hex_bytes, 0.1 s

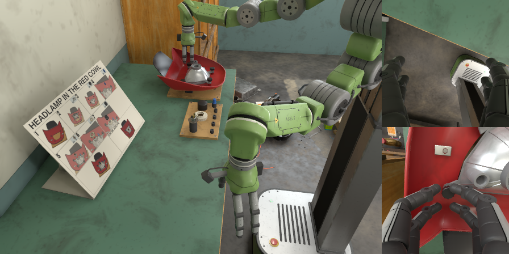R -24 656 1410, 0 100 0, -5 0 -100, 14, tips 18 -15 147, 18 15 147, -18 15 147, -18 -15 147. L 103 605 463, 0 100 0, -20 0 98, 126, tips 18 74 147, 18 -74 147, -18 -74 147, -18 74 147. Base. Camera 730, -1 61 79, 100 2 0

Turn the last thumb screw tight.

7FC7FF8017FA801535E37800800800800800800800800800800800800800800800800800800000800800800800800800800800800800800800800800800
